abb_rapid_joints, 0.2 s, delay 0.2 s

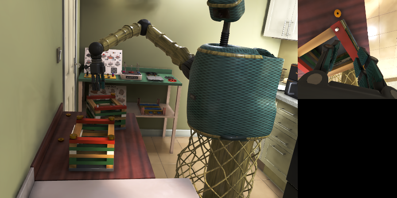R joints 146 60 27 113 117 73 79, 625 -407 203, -8 8 -99, -71 -70 0, 46. Torso joints 674. Base. Camera 990 1166 626, -40 -87 -29, -92 39 9
MoveAbsJ [146.2,59.9,27.1,113.1,116.5,72.9,78.6], vmax, fine, tool0;
g_MoveTo 45.9;
Set_torso [674.5];
Set_base [0.0,0.0,0.0];

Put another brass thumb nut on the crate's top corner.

MoveAbsJ [138.9,55.7,32.0,105.0,120.2,75.6,58.1], vmax, fine, tool0;
